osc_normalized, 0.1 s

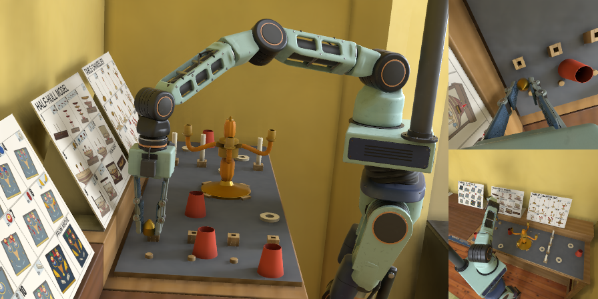R 498 484 871, 1 0 -100, -98 -18 -1, 29. Base. Camera 8 1759 1418, 24 -94 -26, -96 -26 6

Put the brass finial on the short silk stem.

[-0.011, -0.112, 0.089, 0.000, 0.000, 0.000, 0.70, 0.000, 0.000, 0.000]
